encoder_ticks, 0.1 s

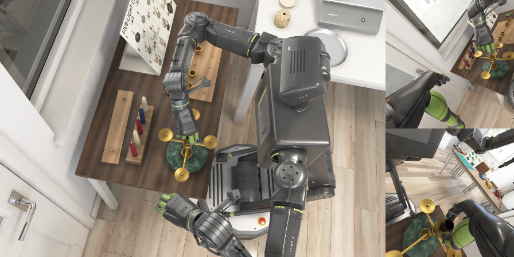R joints 81 30 -74 112 105 -72 -32, 342 9 234, 1 -1 -100, -36 93 -1, 38, tips 14 20 124, 24 73 125, 6 73 125, -10 40 62, -22 40 57. L joints 71 79 -27 115 108 -94 1, 361 324 399, 0 0 -100, -77 64 0, 96, tips 15 12 123, 21 -106 124, 4 -106 125, -13 -107 122, -28 -104 102. Torso joints 405. Base. Camera 382 533 1448, -4 -41 -91, -100 -1 5
2969,2388,1205,3318,3243,1233,1689,38,14,20,124,24,73,125,6,73,125,-10,40,62,-22,40,57,2857,2941,1742,3351,3272,973,2054,96,15,12,123,21,-106,124,4,-106,125,-13,-107,122,-28,-104,102,405,0,0,2048

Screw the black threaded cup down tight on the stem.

2960,2297,1221,3189,3356,1065,1373,38,14,21,124,23,73,125,6,74,125,-10,40,65,-22,40,58,2857,2942,1742,3352,3273,974,2054,96,15,12,123,21,-106,124,4,-106,125,-13,-107,122,-28,-104,102,405,0,0,2048
